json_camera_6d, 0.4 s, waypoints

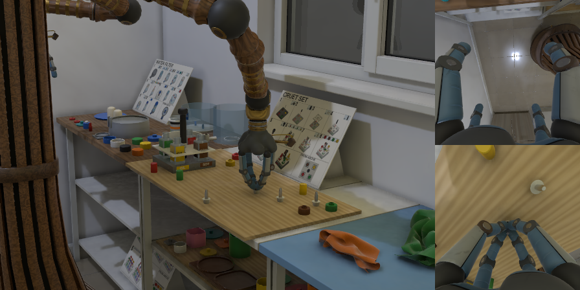R 127 123 2111, 0 97 25, -87 13 -47, 5, tips 0 -11 180, 13 0 180, 0 13 180, -13 0 179. L -771 -300 2698, 0 97 26, 94 9 -32, 195, tips 0 110 179, 110 0 179, 0 -110 179, -110 0 179. Base. Camera 698, 0 -97 -25
{"right": {"position": [0.127, 0.123, 2.111], "rotation": [0.487, 0.221, -0.845, -0.874, 0.125, -0.470], "gripper": 0.005, "thumb": [0.000, -0.011, 0.180], "index": [0.013, 0.000, 0.180], "middle": [0.000, 0.013, 0.180], "ring": [-0.013, 0.000, 0.179]}, "left": {"position": [-0.771, -0.300, 2.698], "rotation": [0.328, -0.241, 0.914, 0.945, 0.086, -0.316], "gripper": 0.195, "thumb": [0.000, 0.110, 0.179], "index": [0.110, 0.000, 0.179], "middle": [0.000, -0.110, 0.179], "ring": [-0.110, 0.000, 0.179]}, "base": [0.000, 0.000, 0.000]}

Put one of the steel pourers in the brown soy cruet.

{"right": {"position": [0.126, 0.109, 2.110], "rotation": [0.487, 0.221, -0.845, -0.874, 0.126, -0.470], "gripper": 0.000, "thumb": [0.000, -0.004, 0.176], "index": [0.001, 0.000, 0.173], "middle": [0.001, 0.001, 0.173], "ring": [-0.003, 0.000, 0.174]}, "left": {"position": [-0.771, -0.300, 2.697], "rotation": [0.339, -0.239, 0.910, 0.941, 0.087, -0.327], "gripper": 0.195, "thumb": [0.000, 0.110, 0.179], "index": [0.110, 0.000, 0.179], "middle": [0.000, -0.110, 0.179], "ring": [-0.110, 0.000, 0.179]}, "base": [0.000, 0.000, -0.001]}
